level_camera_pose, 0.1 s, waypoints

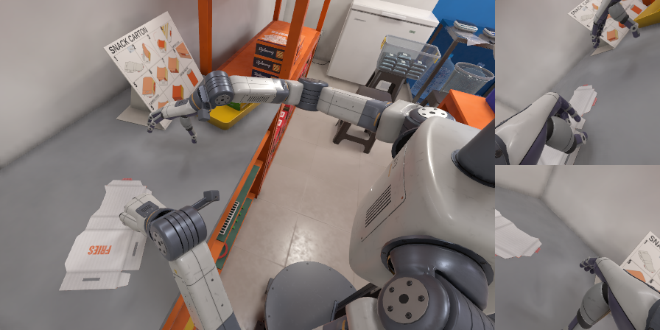R -179 505 579, -19 98 -1, -98 -19 6, 96, tips 15 -21 118, 21 114 119, 4 115 120, -13 116 116, -28 111 97. L -178 541 299, -20 97 16, 74 25 -62, 11, tips 15 -29 125, 15 -65 126, 6 -43 75, -10 -40 66, -22 -39 59. Base. Camera 579, 8 72 68, 99 -11 0
R455626395481598499402481506096t500500500i500500500m500500500r500500500l500500500 L456635325480597516574525438011t500500500i500500500m500500500r500500500l500500500 B500500500

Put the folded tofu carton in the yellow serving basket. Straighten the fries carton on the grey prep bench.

R443628373478598498402478499096i500501500m500499501l500501499 L456635325480597516575526439010t500501500m500501499l500501499
